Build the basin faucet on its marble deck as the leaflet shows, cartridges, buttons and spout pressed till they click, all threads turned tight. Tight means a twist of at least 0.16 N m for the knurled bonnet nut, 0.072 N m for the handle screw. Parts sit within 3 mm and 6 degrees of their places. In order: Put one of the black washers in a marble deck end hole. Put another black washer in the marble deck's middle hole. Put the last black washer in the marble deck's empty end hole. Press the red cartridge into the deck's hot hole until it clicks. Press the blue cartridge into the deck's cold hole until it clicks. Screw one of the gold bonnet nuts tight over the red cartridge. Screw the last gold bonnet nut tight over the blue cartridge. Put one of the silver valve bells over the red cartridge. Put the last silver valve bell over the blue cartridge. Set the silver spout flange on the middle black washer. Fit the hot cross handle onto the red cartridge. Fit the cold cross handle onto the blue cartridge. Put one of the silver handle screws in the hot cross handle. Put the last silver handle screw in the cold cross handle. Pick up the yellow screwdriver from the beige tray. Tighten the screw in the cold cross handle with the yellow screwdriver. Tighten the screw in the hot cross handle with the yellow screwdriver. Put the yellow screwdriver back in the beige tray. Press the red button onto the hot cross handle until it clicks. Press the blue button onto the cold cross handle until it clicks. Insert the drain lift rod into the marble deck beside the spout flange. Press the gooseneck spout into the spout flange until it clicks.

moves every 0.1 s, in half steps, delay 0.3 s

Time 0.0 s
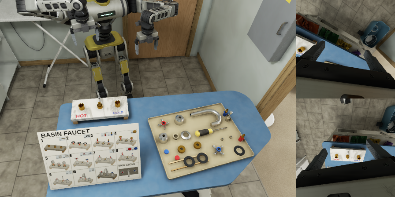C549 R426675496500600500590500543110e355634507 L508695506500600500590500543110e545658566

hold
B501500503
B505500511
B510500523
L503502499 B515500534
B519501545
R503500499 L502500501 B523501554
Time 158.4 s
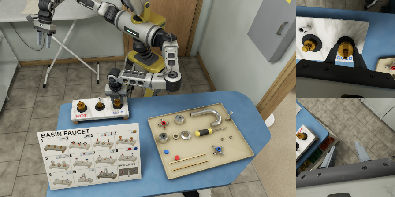C549 R362688499480588457410500543052e385650593 L468738441500600501600500494040e539676426

L503500499501514498500
L503500499499514497500
L501500498499514497500
L501500498499514497500
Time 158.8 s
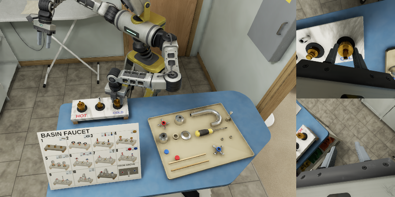C549 R362688499480588457410500543052e385650593 L468738441501600501596500472040e539676426

L501500498498514499500
L503500499498516499500
L503500499499516497500
L501500498499516497500
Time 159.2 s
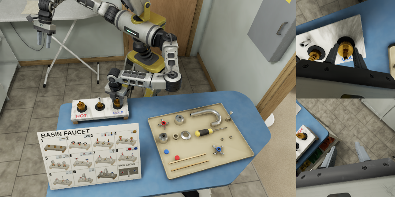C549 R362688499480588457410500543052e385650593 L468738441501600501593500462040e538676426

L501500498499514497500
L501500498498514499500
L501500498498516499500
L501500498501516498500
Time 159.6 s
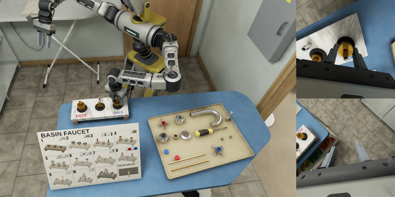C549 R362688499480588457410500543052e385650593 L468738441501600501588500452040e538676426

L501500498501516498500
L501500498498516499500
L500500500500500500500
hold
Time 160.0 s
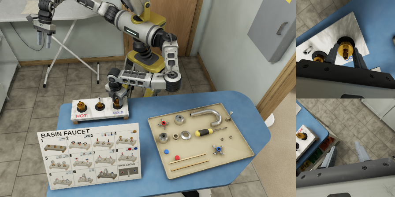C549 R362688499480588457410500543052e385650593 L468738441501600501583500444040e538676426

hold
hold
hold
L500500500500498500511
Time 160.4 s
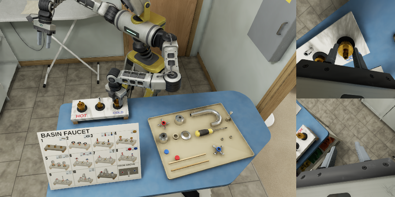C549 R362688499480588457410500543052e385650593 L468738440501600501581500441040e538676426

hold
hold
L500486500
L500464500
L509442492500492500500
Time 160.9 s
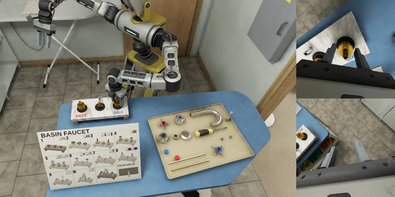C549 R362688499480588457410500543052e385650593 L468738440501600501581500442051e538676426

L523426482500480500503
L542440469500464500500
L558474458500448500500
L567502450500440500500
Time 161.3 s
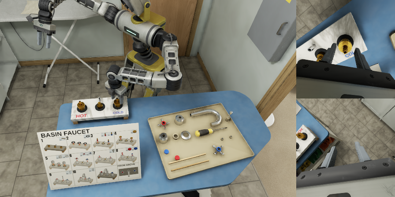C549 R362688499480588457410500543052e385650593 L468733440501600501582500442051e539673426

L568516446498438499503
L567520448499440497500
L567520450501440498500
L567520448498438499500
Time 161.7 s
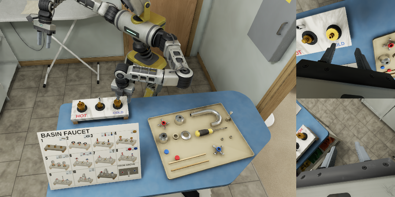C549 R362688499480588457410500543052e385650593 L480724432500600501597500476054e552671428

L570522447498438499503e560504524
L569522449500440500500e553498526
L567520448498440499500e548504522
L565518448498438499500e543508522
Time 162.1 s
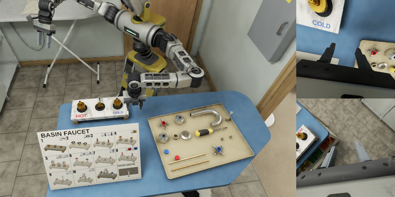C549 R362688499480588457410500543052e385650593 L495728421501600501598499522057e566674432

L567520450500438500503
L569520451500440500500
L567520448498440499500
L565520448498440499500
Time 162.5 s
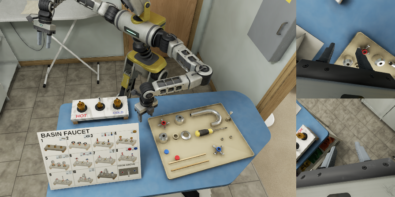C549 R362688499480588457410500543052e385650593 L510732410500600501577499564060e577674437

L564520452498444499500
L552520462500454500500
L533522475500470500500
L515516486498486499500
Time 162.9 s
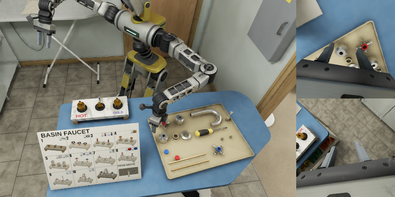C549 R362688499480588457410500543052e385650593 L525737399500600500541500591063e583675441

L506506496
hold
L500500500500500500500
hold
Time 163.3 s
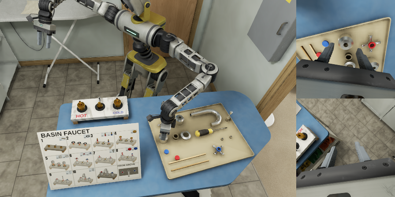C549 R362688499480588457410500543052e385650593 L533741393500600500517500599063e585676443

hold
L499512502
L499532504
L499548502
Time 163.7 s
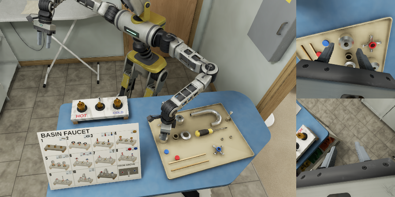C549 R362688499480588457410500543052e385650593 L534741393500600500517500599063e585676443

L502554501
L502546501
L500532500
L498518499
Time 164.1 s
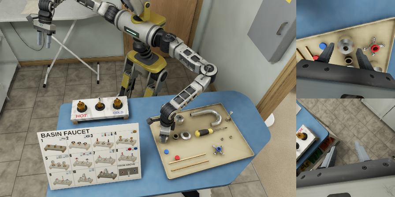C549 R362688499480588457410500543052e385650593 L534749393500600500517500599063e584677442

L500508500
hold
hold
L499500502500500500481
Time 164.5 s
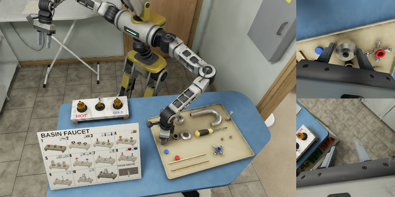C549 R362688499480588457410500543052e385650593 L534755393500600500517500599063e583678441

hold
L500500500
hold
hold
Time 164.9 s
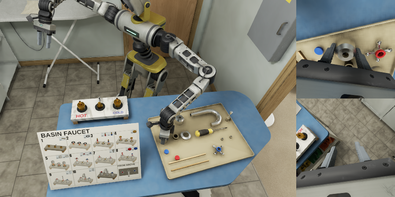C549 R362688499480588457410500543052e385650593 L534755393500600500517500599050e583678441

hold
L500476500500500500490
L500450500
L500422500
L498404499
L498396499
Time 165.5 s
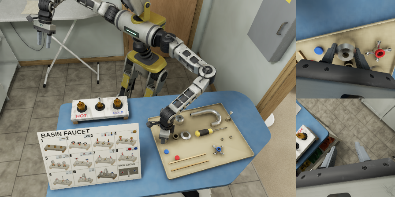C549 R362688499480588457410500543052e385650593 L534754393500600500517500599050e583678442

L496396501
L485398506500498500500
Re500502500 L468402513500494500500e483480488
L446418522500490500500
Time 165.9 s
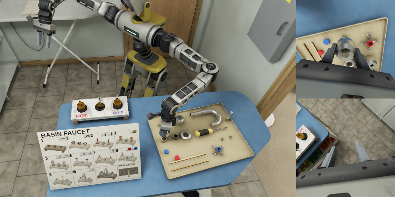C549 R362688499480588457410500543052e385650593 L534734393500600500517500599050e586675443

L427438529500486500500
L415464535501484498500
L405480539500484500500
L402494542500484500500
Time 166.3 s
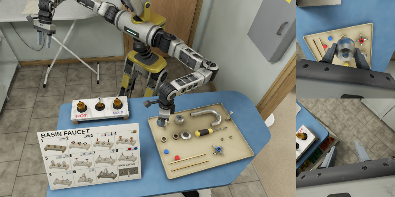C549 R362688499480588457410500543052e385650593 L527714396499600500513500599050e582672441

L402500542500482500500
L403502540501482503500
L403502540501482503500e427482478
L403504540500482500500e424482482
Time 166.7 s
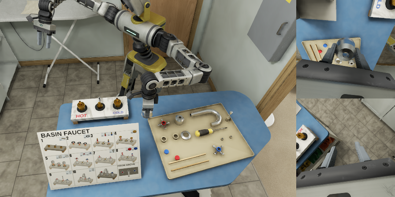C549 R362688499480588457410500543052e385650593 L507709404500600500500500600050e571669434

L403504540500482500500
L405508540499482502500
L405508540499484502500
L403508540499484502500
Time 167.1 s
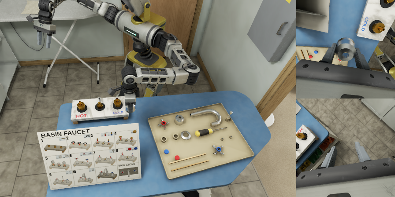C549 R362688499480588457410500543052e385650593 L486709412500600500487500599050e555666429

L403512540500482500500
L405514540500482500500
L405514540499484502500
L405516540499484502500
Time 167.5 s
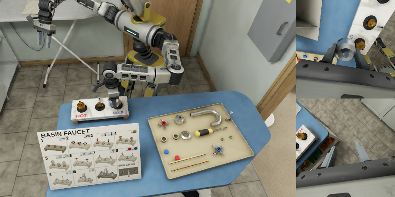C549 R362688499480588457410500543052e385650593 L464711421500600500474500597050e536665427

L405516539500482500500
L408516537500482500500
L415514535499486502500
L441516527499490502500
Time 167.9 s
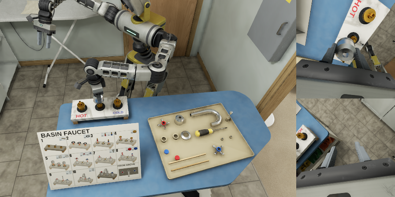C549 R362688499480588457410500543052e385650593 L443715429500600500461500592050e515666430

L466518514
L486512504500498500500
hold
hold
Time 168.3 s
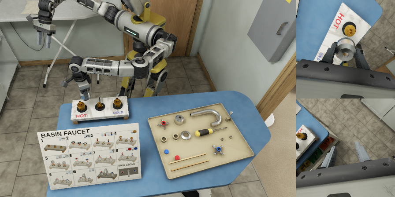C549 R362688499480588457410500543052e385650593 L426718436500600500451500587050e498668438

hold
L486504491
L470510482
L470516484498498499500
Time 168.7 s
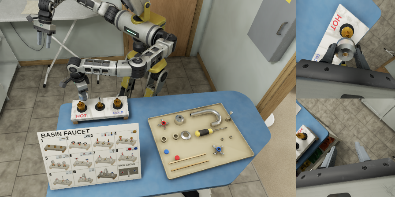C549 R362688499480588457410500543052e385650593 L424720437500600500451500587050e496669439

L478516489
L489514494
L499514497
L501518498
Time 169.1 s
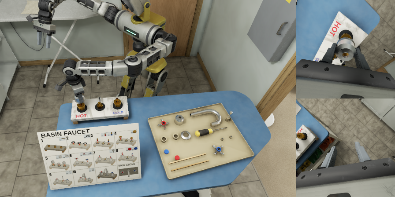C549 R362688499480588457410500543052e385650593 L419723434500600500450500587050e491670443

L500522500
L500526500
L500530500
L500530500
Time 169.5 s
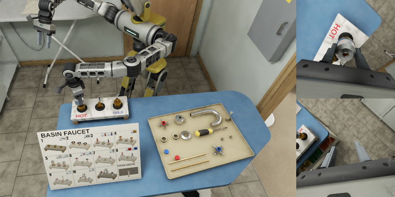C549 R362688499480588457410500543052e385650593 L418727433500600500450500587050e489672444

L500528500
L500530500
L500528500
L499524502
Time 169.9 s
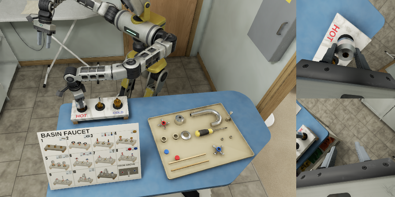C549 R362688499480588457410500543052e385650593 L418733433500600500450500587050e489675444

L502520501
L500512500
hold
hold
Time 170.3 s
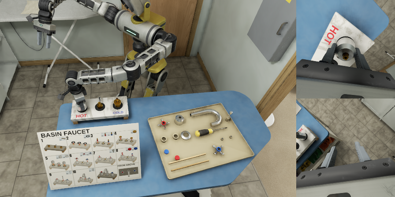C549 R362688499480588457410500543052e385650593 L418739433500600500450500587050e489678444

hold
hold
L500500500500500500515
hold
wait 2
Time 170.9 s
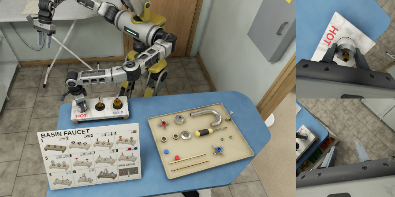C549 R362688499480588457410500543052e385650593 L418740433500600500450500587050e489679445

L500496500
L500476500
L502450501
L511424499500498500500
L524412497500496500500
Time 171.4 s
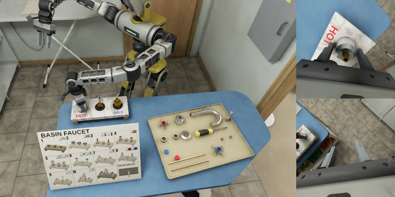C549 R362688499480588457410500543052e385650593 L418740433500600500450500587065e489679445

L554426495500490500500
L585454492501484498500
L602484491503482499500
L606504490502480501500e607492451
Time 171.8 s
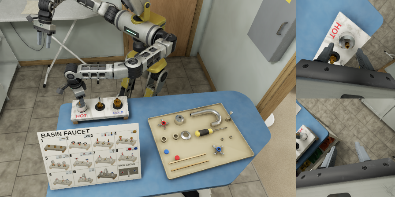C549 R362688499480588457410500543052e385650593 L420725433500600500449500586065e492671442

L608514491501480498500e605500461
L608514491501480498500e602508470
L608516491501480498500e608508478
L611516490503478499500
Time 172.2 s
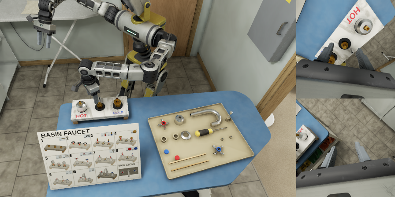C549 R362688499480588457410500543052e385650593 L440720431499600500438500578065e513667431

L609516489503478499500
L608516491501480498500
L608516491501480498500
L608514491500480500500
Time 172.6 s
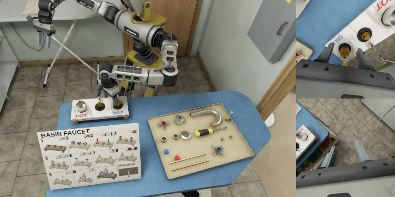C549 R362688499480588457410500543052e385650593 L464722430500600500427500568065e536669426

L609514489500480500500
L609514489501480498500
L608514491501480498500
L608514491501480498500
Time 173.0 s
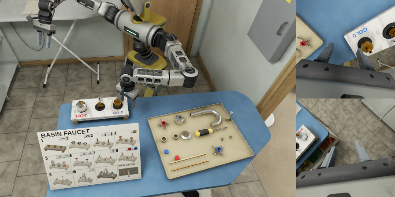C549 R362688499480588457410500543052e385650593 L487725428500600500417500556065e560671429

L606512490500480500500
L606512490500480500500
L608514491501480498500
L608514491501480498500e568508583
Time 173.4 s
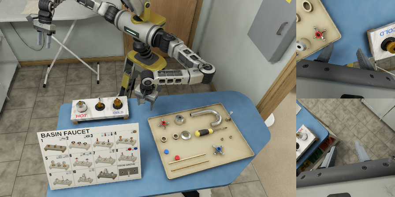C549 R362688499480588457410500543052e385650593 L511728427500600500410500543065e582674441

L606512490500480500500e559510584
L604514490500480500500e547510581
L600522491501480498500e536510571
L587532492501484498500
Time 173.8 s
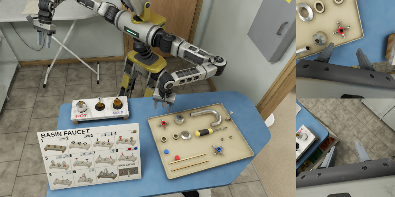C549 R362688499480588457410500543052e385650593 L532731425500600500405500530065e599675458

L554538495500490500500
L523536499
L506522500
hold
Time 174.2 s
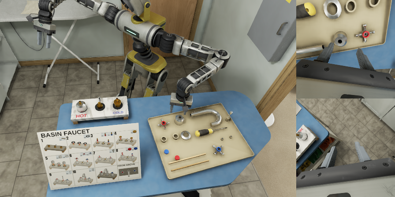C549 R362688499480588457410500543052e385650593 L556736424500600500401500515065e607677474

hold
hold
hold
hold
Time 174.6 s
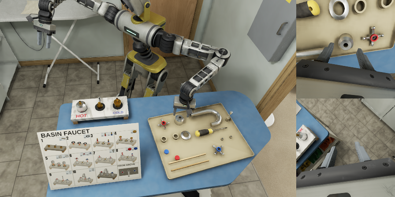C549 R362688499480588457410500543052e385650593 L559741424500600500401500513065e608677476

L498500499
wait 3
L499522502
L499542502
L499552502
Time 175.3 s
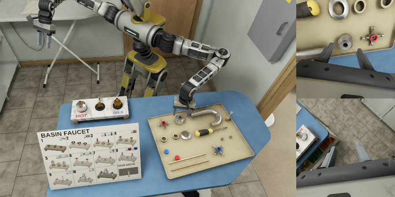C549 R362688499480588457410500543052e385650593 L559741424500600500401500513065e608677476

L500550500
L502540501
L500528500
L500514500
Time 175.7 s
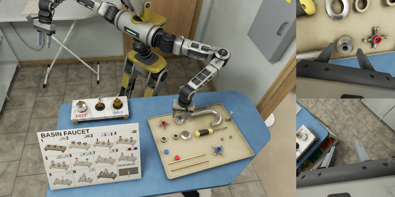C549 R362688499480588457410500543052e385650593 L558749424500600500401500513065e608676474

hold
L500500500
L500500500500500500479
hold
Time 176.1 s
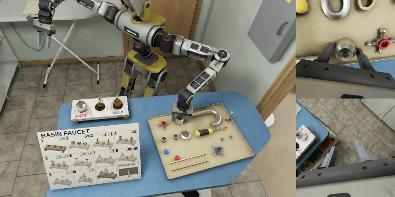C549 R362688499480588457410500543052e385650593 L559755424500600500401500513065e607676472

hold
hold
hold
hold
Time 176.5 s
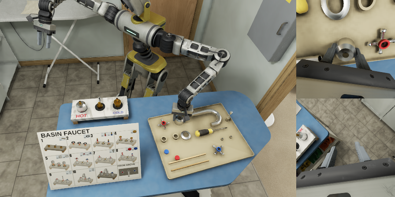C549 R362688499480588457410500543052e385650593 L559755424500600500401500513050e607676472

L498478499500500500490e502508507
L492456499
L470440501
L447434502501502498500
L424446500501506498500
L409464502500506500500
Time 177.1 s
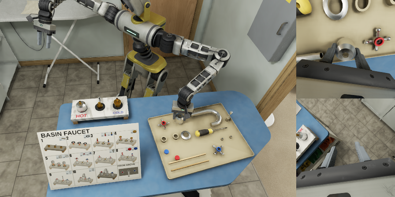C549 R362688499480588457410500543052e385650593 L557749424500600500401500513050e607677473

L403472502500506500500
L403474502499506502500
L404474504499506502500
L402472510500506500500
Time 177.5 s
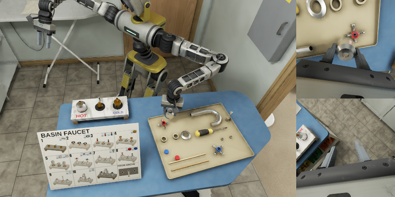C549 R362688499480588457410500543052e385650593 L543739424500600500401500516050e602676463

L405472515500506500500
Re500500500 L405472520499506502500e426484442
L409472527502506501500
L409472533500506500500
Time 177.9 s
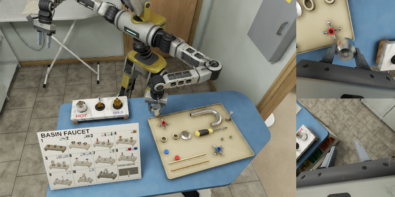C549 R362688499480588457410500543052e385650593 L519733425501600500402501521050e590675447

L411474540499506502500
L414472544499506502500
L416472546502506501500
L419472549502506501500
